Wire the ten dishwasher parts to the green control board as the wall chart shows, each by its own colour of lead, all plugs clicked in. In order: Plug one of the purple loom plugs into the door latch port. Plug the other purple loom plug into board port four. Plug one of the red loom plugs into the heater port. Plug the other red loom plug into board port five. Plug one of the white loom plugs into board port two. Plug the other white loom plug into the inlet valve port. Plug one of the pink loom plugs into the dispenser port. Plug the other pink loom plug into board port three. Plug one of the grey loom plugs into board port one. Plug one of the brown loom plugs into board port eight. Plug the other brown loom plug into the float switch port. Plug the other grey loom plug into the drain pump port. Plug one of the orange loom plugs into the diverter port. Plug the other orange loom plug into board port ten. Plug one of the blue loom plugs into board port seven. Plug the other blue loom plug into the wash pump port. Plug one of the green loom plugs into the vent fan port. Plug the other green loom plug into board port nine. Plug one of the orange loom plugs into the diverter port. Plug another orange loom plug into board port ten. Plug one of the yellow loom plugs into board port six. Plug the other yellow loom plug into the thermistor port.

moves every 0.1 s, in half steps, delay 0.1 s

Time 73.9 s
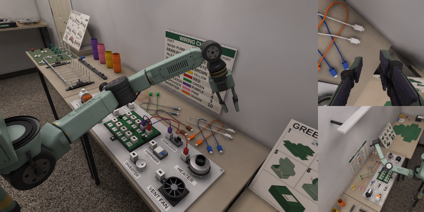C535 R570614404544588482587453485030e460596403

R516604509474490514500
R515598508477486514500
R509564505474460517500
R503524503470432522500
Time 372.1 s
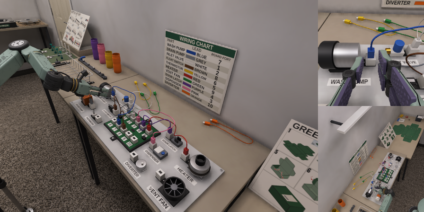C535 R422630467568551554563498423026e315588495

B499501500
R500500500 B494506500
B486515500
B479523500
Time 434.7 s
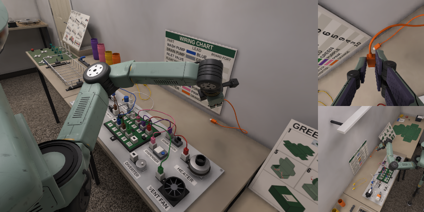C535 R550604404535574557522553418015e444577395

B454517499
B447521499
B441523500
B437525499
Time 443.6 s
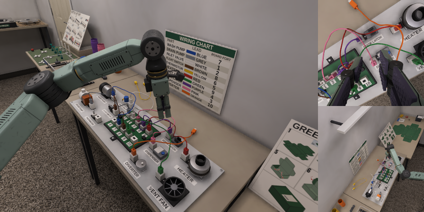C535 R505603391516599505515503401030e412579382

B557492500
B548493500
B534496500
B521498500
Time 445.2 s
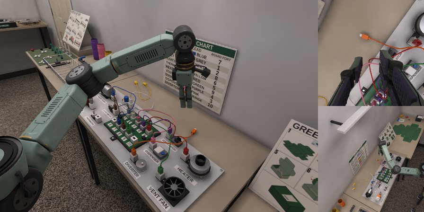C535 R524603404516599506457512411030e431579395

R500500500514598505500
R500500500516598506500
R500500500516596506500e497490497
R500500500517596505500
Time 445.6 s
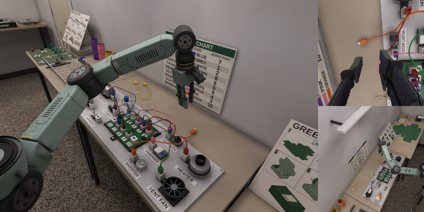C535 R524603404516599505409517461030e432579394

R499498502516596503500
R500500500514596505500
R506502502516592506500
R529510509523564501500
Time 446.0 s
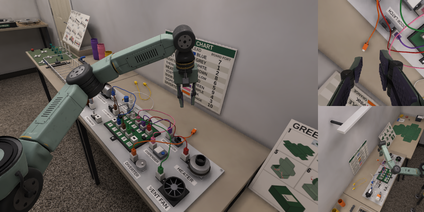C535 R524603404516599505403515520030e431579395

R551524521527534497500
R552548519529518494500
R536570513532514494500
R522584506532514494500
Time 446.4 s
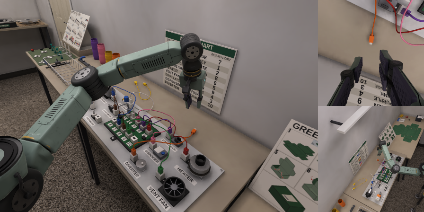C535 R532609407520596519412509546030e435581394

R514588502532512494500
R511590502525510496500
R510586501521508497500
R506556502
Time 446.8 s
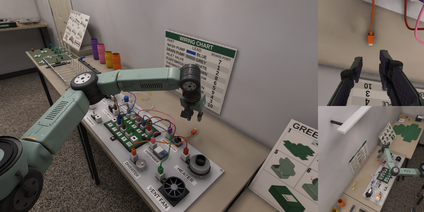C535 R535628408525590536416501555030e432587397

R503522500
hold
hold
R500536500
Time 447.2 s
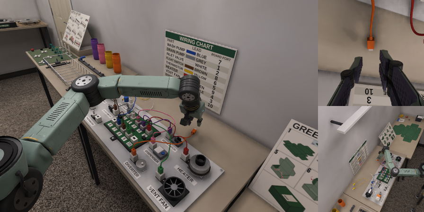C535 R536633408526588539417500556030e431590397

R502570501500502500500
R502574501
R500548500
R498520499
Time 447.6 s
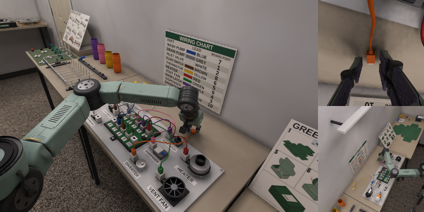C535 R536645408526588539417500556030e431595399

R498508499
hold
R500504500500500500470
hold
hold
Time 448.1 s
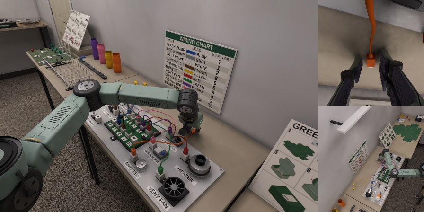C535 R536645408526588539417500556029e431595399

hold
hold
hold
R503496500497500500500
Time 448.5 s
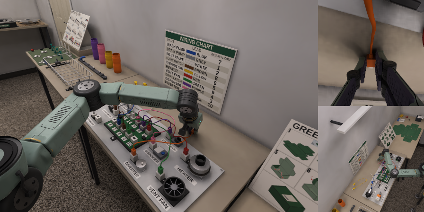C535 R536645408526588539417499556015e431595399

R504464501488500508500
R503432503478500513500e528474487
R502438501482500511500e523480489
R500476500
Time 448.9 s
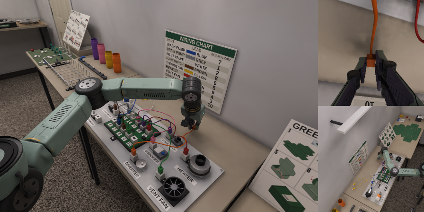C535 R536637409521593530417501556015e434593397

hold
hold
hold
hold
R496490502498484493500
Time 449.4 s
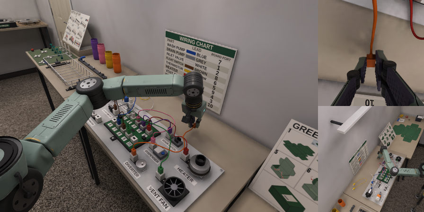C535 R536636409520593529417500556015e435592397

R492480503493470486500
R490472502492464482500
R490474502490464484500
R490474502490464484500
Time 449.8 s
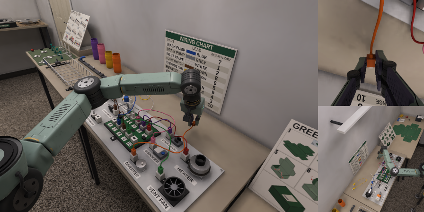C535 R535632409523593530408510539015e432591398

R490474502490464484500
R490474502490466484500
R490476502490466484500
R490476502490464484500
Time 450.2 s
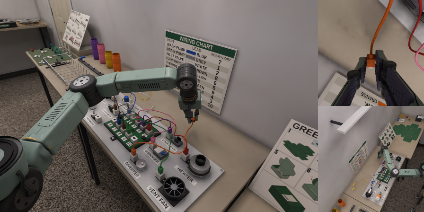C535 R533627409526592530404522517015e429590398

R490476502489464485500
R490474502488466484500
R490474502488466484500
R490474502489466482500
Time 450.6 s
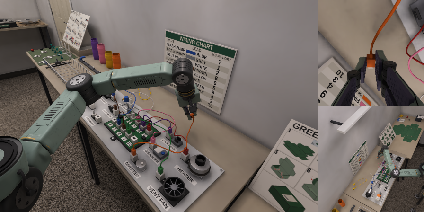C535 R531622410529591530406533491015e426589399

R490474502489466482500e489504504
R489476504488466484500
R489476504486466485500
R487476502488466484500
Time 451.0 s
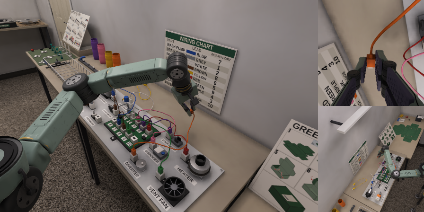C535 R529617410533590530416542466015e423590399

R487476502486466482500
R485480502486466482500
R482480505485466484500
R480482504485466484500
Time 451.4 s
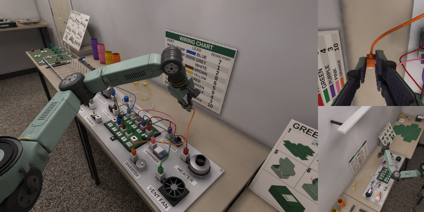C535 R526612411536588530433547443015e420590400

R478484504485466484500
R478488504485466484500
R475490504485466484500
R473490506483466483500
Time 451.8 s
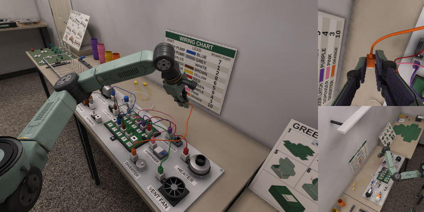C535 R521608412540587530458546422015e413591401

R473492506483468483500
R473494506482468484500e473522506
R473496506482468484500
R473496506482468484500
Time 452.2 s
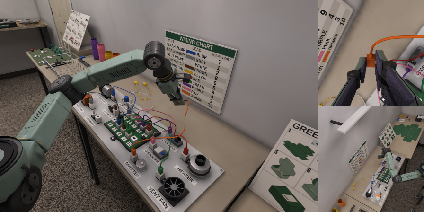C535 R516607413544585529483540410015e407595402

R473496506483468483500
R473494506482468484500
R473494506482468484500
R473496506482468484500
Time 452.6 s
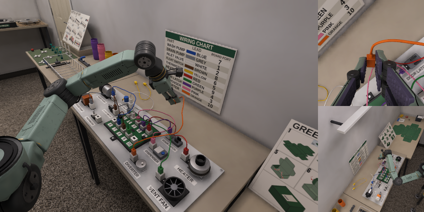C535 R511606414547583529506530405015e403597402

R473496506482468484500
R472496507479468484500
R473494506479470484500
R473496506480470483500
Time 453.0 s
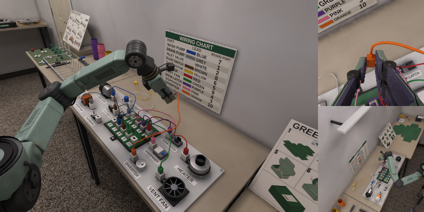C535 R505605415550582529530515406015e397601402

R476496506482472484500
R486498504487482491500
R496498502
R500500500
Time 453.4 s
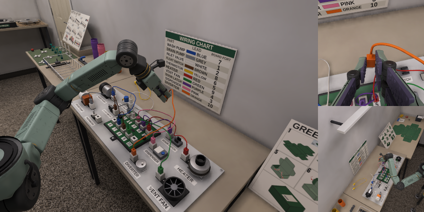C535 R501604416553580529548500412015e393604402

hold
hold
hold
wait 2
R517502462508496491500e507510501
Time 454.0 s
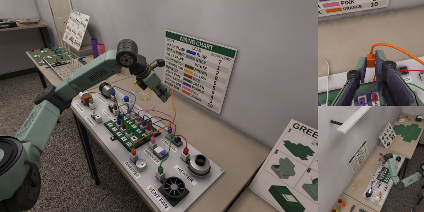C535 R501604416552580529548500412015e393604402

R538502424513490482500e519512503
R549502399516490479500
R547502401513490479500
R545504406511492478500
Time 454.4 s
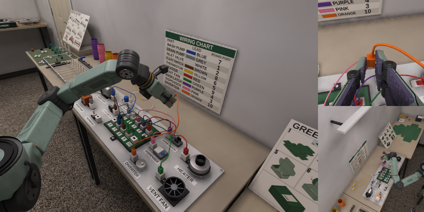C535 R508604401559571539554502416015e398605402

R546504405513492477500
R545502406513492479500
R546504405513492479500
R546514405513492479500
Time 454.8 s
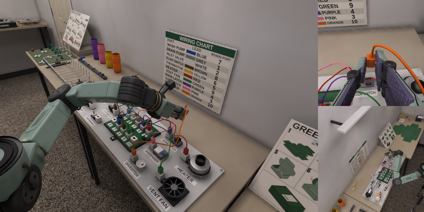C535 R516605385565559547558501419015e407603403

R541522417510494482500
R525518447506496490500
R510508480
hold
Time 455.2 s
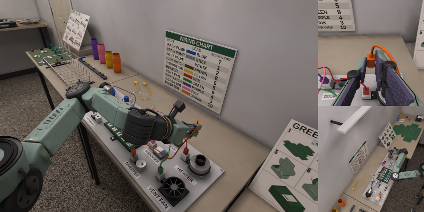C535 R524608368569547555562499422015e424600401

hold
hold
B499500500
B497503500
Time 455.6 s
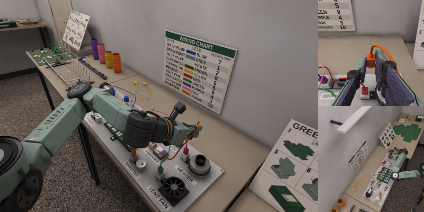C535 R524608368569547555562499422015e424600401

B494509500
B491517500
B487524500
B483530500
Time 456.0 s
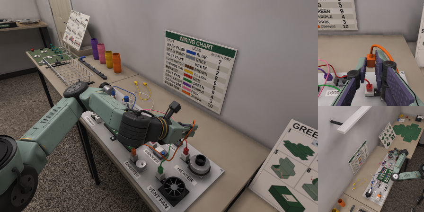C535 R518608370569547555562500422015e418600403

B479534500
B477538500
B476541500
B475542499
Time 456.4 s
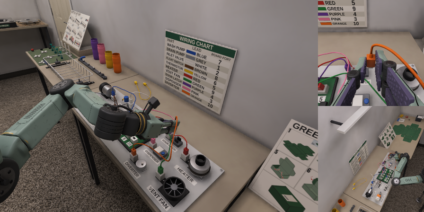C535 R501608376569547555562499422015e401600408

B475543499
B475543500
B476541500
B478537500
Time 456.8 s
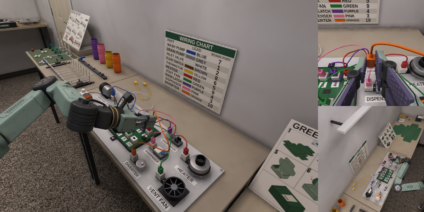C535 R484608381569547555562499422015e386600413

R503500497500500500500 B480533500
R501500498 B483528500
B487522500
B491516500
